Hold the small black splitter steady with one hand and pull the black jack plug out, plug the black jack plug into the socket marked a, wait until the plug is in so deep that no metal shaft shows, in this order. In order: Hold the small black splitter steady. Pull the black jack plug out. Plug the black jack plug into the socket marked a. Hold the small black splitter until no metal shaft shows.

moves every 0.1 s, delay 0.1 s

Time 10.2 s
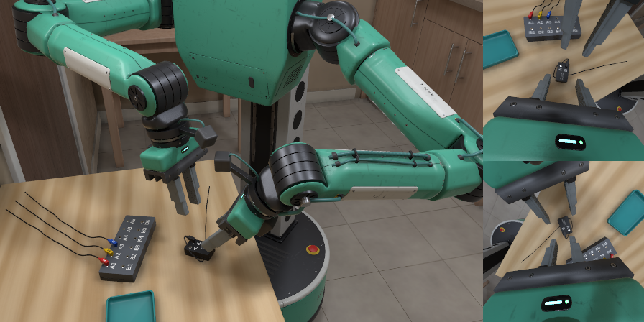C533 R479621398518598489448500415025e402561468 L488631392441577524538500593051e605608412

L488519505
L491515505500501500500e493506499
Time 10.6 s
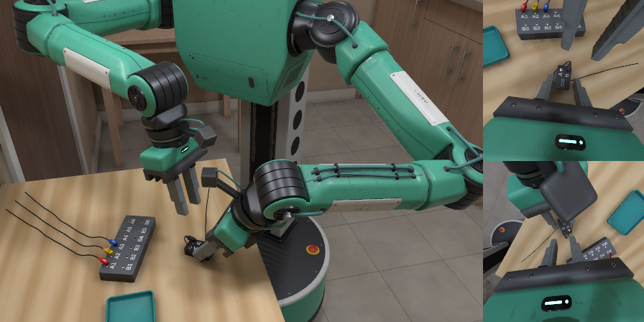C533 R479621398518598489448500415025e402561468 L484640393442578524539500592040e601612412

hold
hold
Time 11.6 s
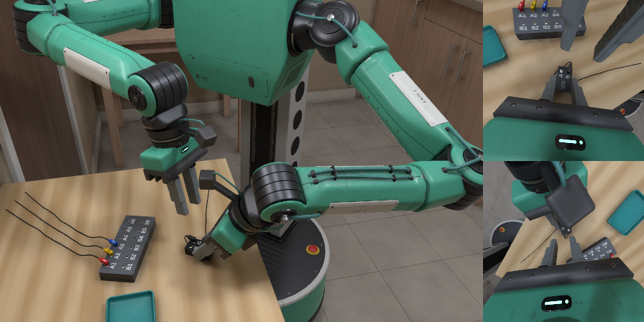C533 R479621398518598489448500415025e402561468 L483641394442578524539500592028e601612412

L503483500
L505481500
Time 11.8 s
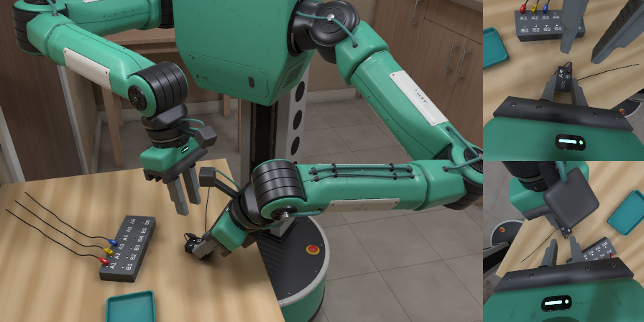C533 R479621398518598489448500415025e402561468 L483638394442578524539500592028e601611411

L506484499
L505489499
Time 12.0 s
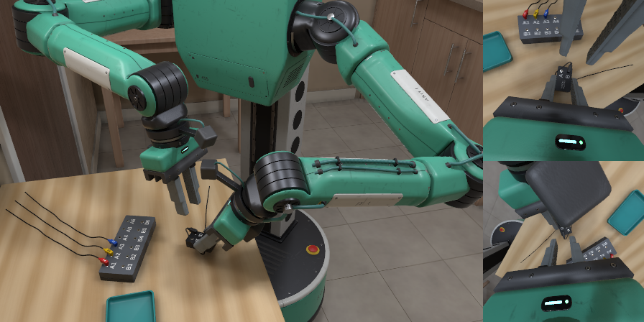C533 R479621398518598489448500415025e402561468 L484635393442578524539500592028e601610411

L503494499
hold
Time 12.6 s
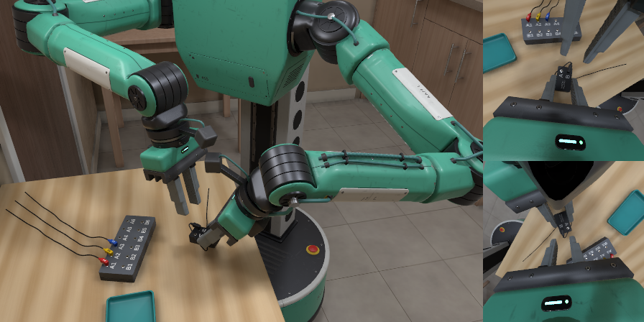C533 R479621398518598489448500414025e402561468 L486632393442578524538500592028e602608411

R493507511500492501500 L492511513500492501500
R491509514500489500500 L490513517500489501500
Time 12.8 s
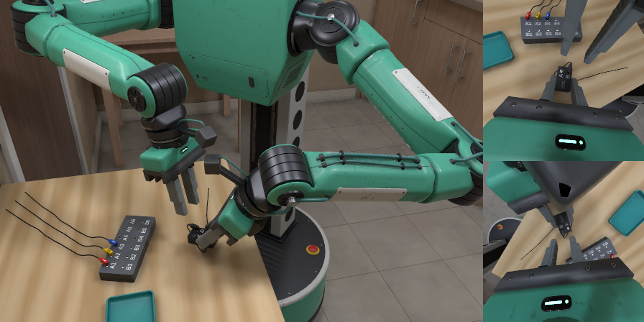C533 R478622400518598490452499412025e400562469 L484634395441577521534500594028e603609411

R491511516500487500500 L489512519500487502500
R490511516500487500500 L489509520500487502500
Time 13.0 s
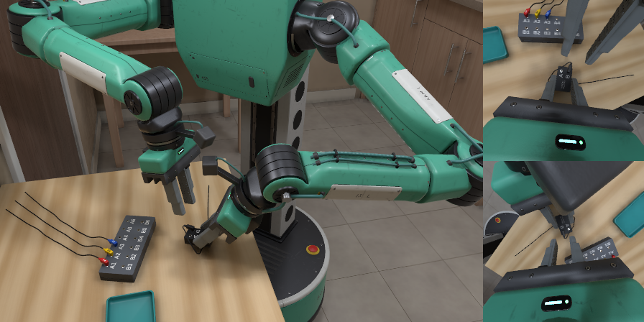C533 R476625403519598491460499408025e398563470 L482637398438577516525500597028e604611413

R491511516500487500500 L489505519500488502500
R490511515500488500500 L489502519500488502500
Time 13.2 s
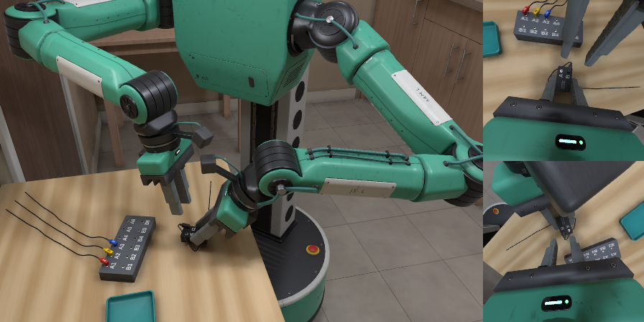C533 R474627406520598493470499405025e395565472 L480639403436576510515500599028e605612414

R491511514501489500500 L489500518500488502500
R492509513501490500500 L491500516500490501500
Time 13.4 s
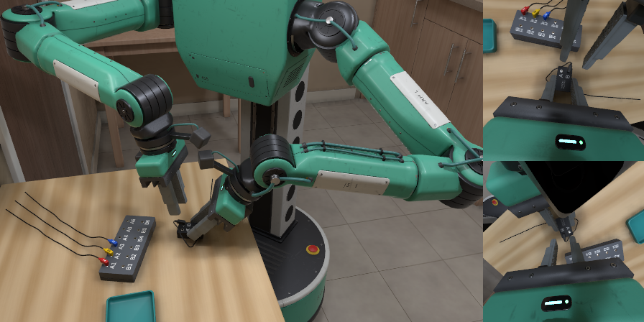C533 R472630409520598495479499402025e392567473 L477640406434575504506500600028e604614415

R494506510500492500500 L493500512500493500500
R496503507500495500500 L496499508500496500500
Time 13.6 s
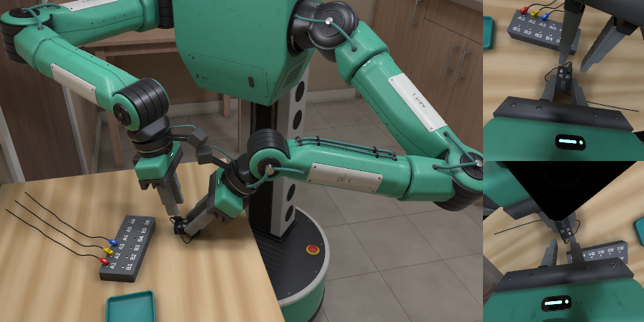C533 R470632411521598497486500401025e390569475 L476640409433574499499500600028e603617416

R498501504 L498499504500498501500
hold
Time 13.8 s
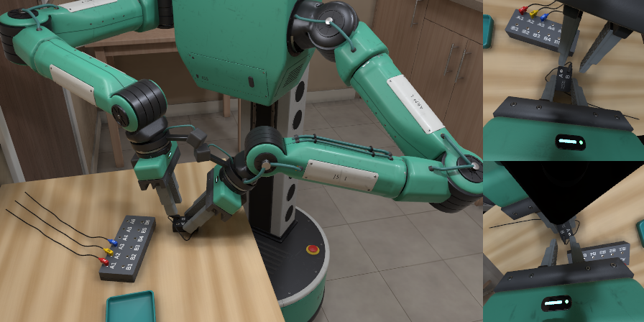C533 R469633412521598497489500401025e389569475 L475640410433574498496500600028e602618416

hold
hold
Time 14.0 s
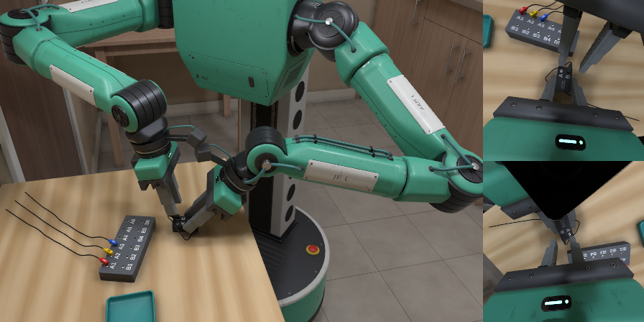C533 R469633412521598498489500401025e389569476 L475640410433574497496500600028e602618416

R500508501500501500500 L500500501
R501517501500501500493 L500501501
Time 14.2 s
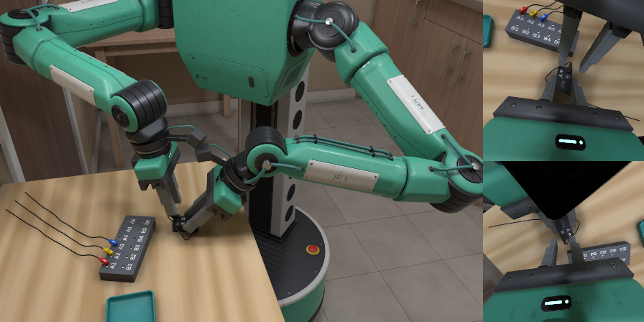C533 R469633412521598497489500401025e389569476 L475640410433574497496500600028e602618416

R500516501500501500500 L500502501
R500509501
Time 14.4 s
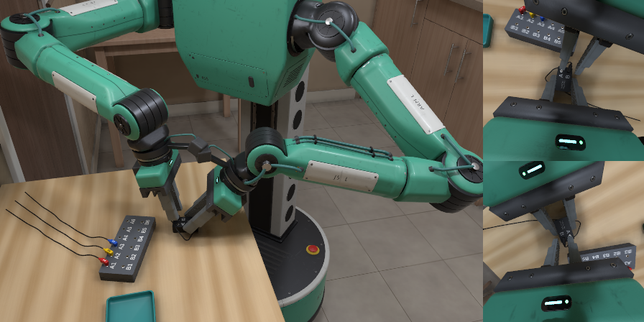C533 R470638412521598498488500401018e390571475 L475640410433574497496500600028e602618416

R500504502
R500501502
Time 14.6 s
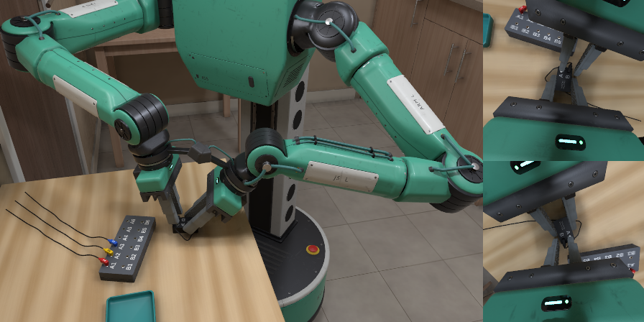C533 R470639412521598498487500401018e390573475 L475641410433574497496500600028e603618416

hold
R500499501499500500482
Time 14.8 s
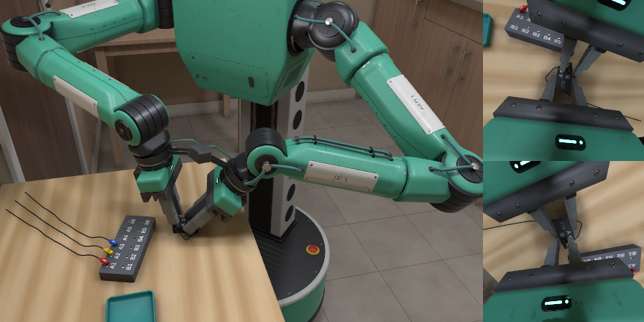C533 R470639413521598497487500401018e390573475 L475641410433574497496500600028e602618416

hold
hold
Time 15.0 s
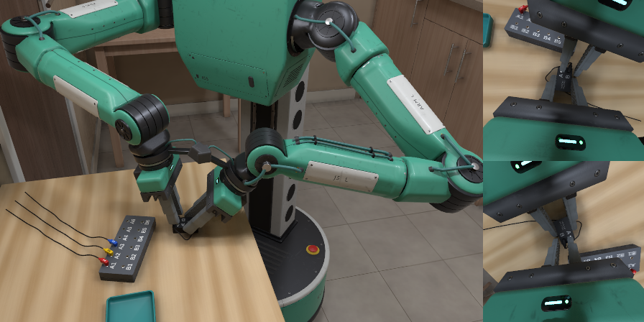C533 R470639412520598497487499401007e390573475 L475641411433574498496500600028e602618416

hold
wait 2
L500504501
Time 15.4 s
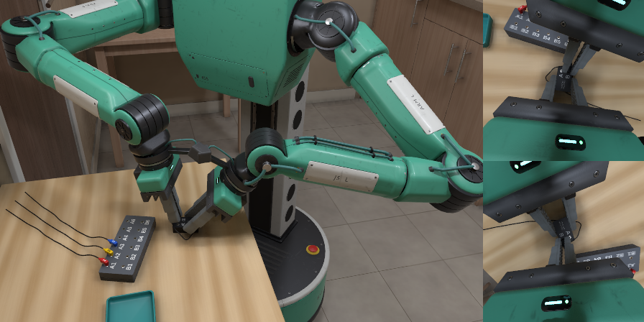C533 R470639412521598497487499401006e389573475 L475641411433574498496500600028e603618416

R499499501 L500507501
R500496501 L500508501
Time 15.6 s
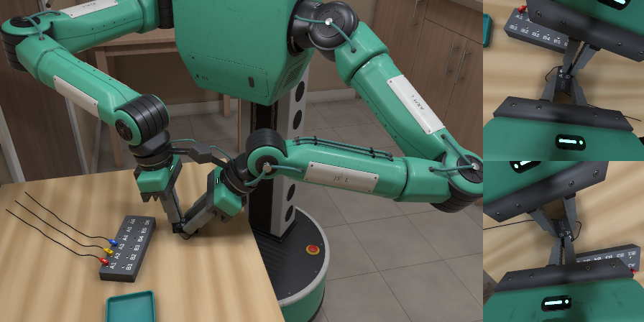C533 R469639412520598497487499401006e389573475 L475641411432573497496500600028e603618417

R500495501 L500510501
R501492501
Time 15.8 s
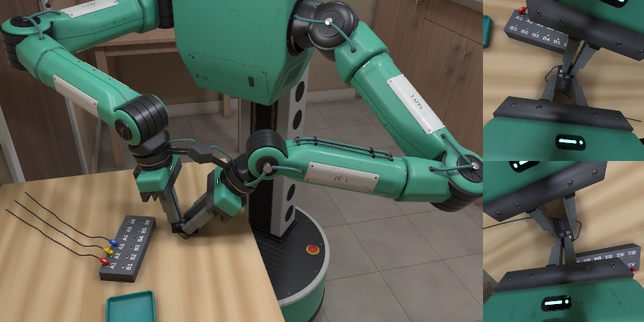C533 R469639413520598497487499401006e390573475 L474641411431572497496500600028e603619417

R502490501
R502490501
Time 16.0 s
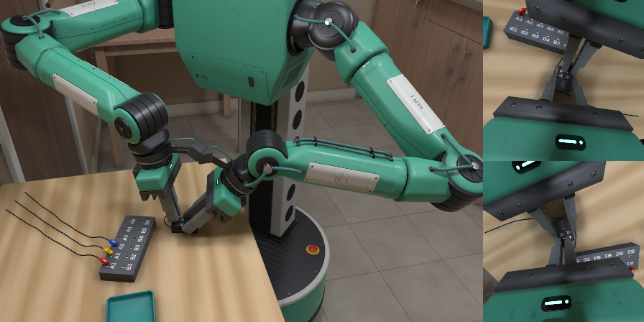C533 R469638413520598497487499401006e390572475 L474641411431572497497500600028e603619417

R502491501
R501494500
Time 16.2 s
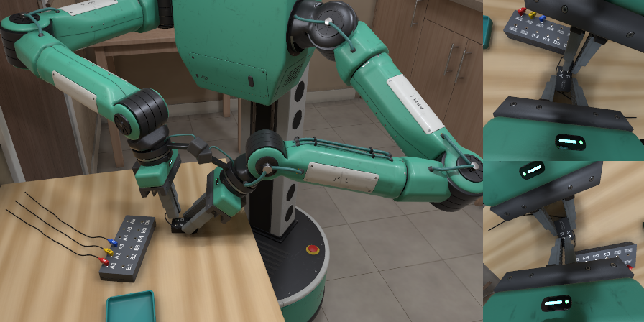C533 R469636413520598497487499401006e389571475 L474641411431572497496501600029e603619417

R500496498
R500498495
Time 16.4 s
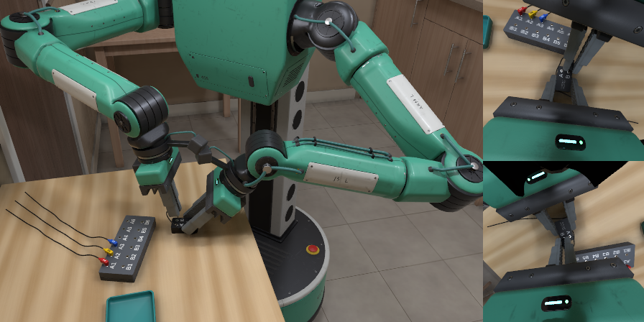C533 R469636412520598497487499401006e389571475 L474641411431572497496500600028e603619417

R500499493
R500500494
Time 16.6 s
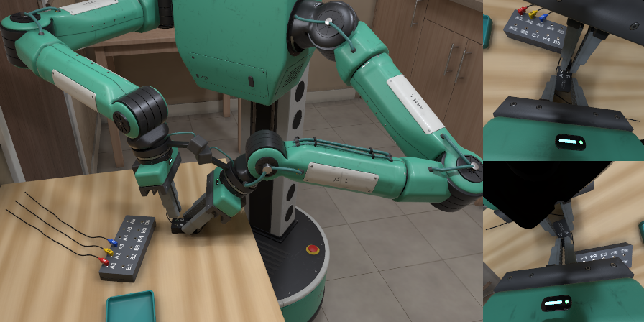C533 R470635411521598497487499401006e390571475 L474641411431572497496500600028e603619417

R500500495
hold
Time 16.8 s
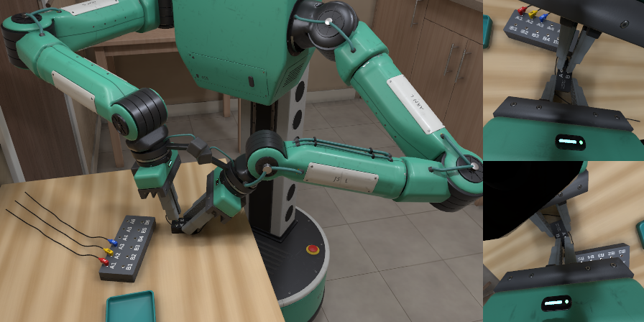C533 R470636410521598497487499401006e391571474 L474641411431572497496500600028e603619417

hold
L502509501
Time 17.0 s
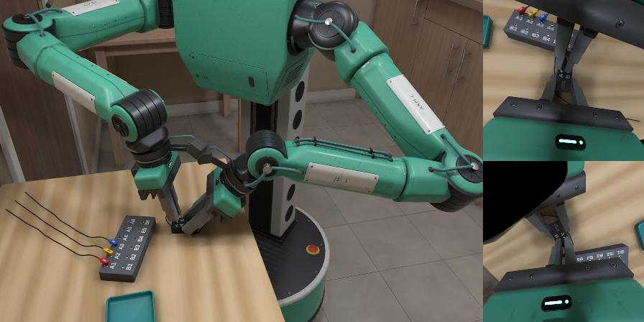C533 R470636409521598497487499401006e391571474 L474641411431572497496500600028e603619417

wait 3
R500500500
R500500499
Re502496498
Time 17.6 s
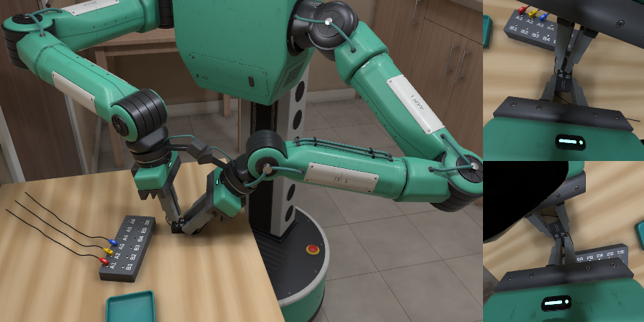C533 R470636409521598497487499401006e391571474 L474641411431572497496500600028e603619417

hold
hold
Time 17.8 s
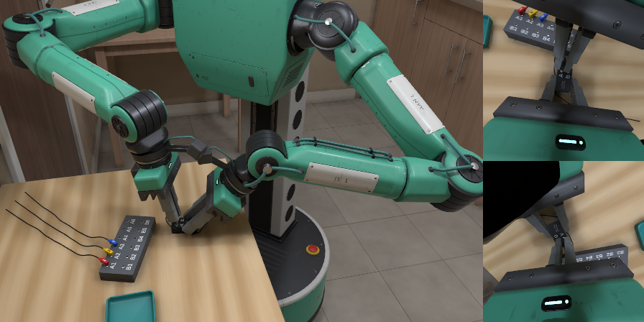C533 R470636409520598497487499401006e392571474 L474641411431572497496500600028e603619417

hold
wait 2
R499501501
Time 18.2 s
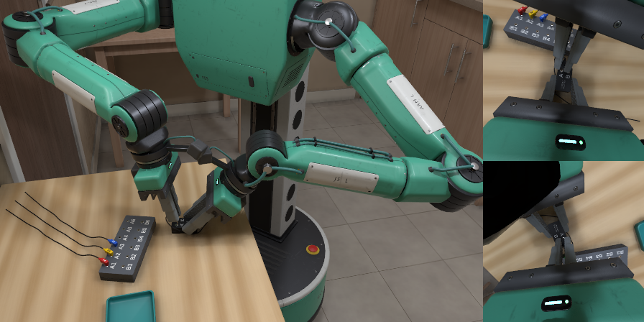C533 R470636409520598497487499401006e392570474 L474641411431572497496500600028e603619417

R498503502
R499505501
